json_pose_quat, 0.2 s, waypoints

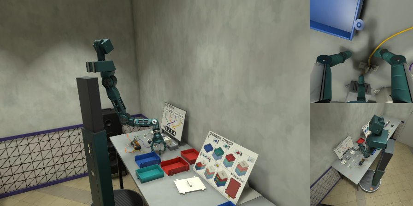R 272 -349 17, 4 0 -100, 53 85 2, 81, tips 0 -37 152, 37 21 153, -58 33 152. Base. Camera -809 -1590 825, 64 74 -23, 75 -66 -6
{"arm": {"position": [0.272, -0.349, 0.017], "rotation": [0.018, 0.274, 0.962, 0.003], "gripper": 0.081, "thumb": [0.000, -0.037, 0.152], "index": [0.037, 0.021, 0.153], "middle": [-0.058, 0.033, 0.152]}, "base": [0.000, 0.000, 0.000]}

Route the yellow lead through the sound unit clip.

{"arm": {"position": [0.272, -0.345, 0.015], "rotation": [0.009, 0.295, 0.955, 0.000], "gripper": 0.080, "index": [0.032, 0.019, 0.155], "middle": [-0.058, 0.034, 0.152]}}
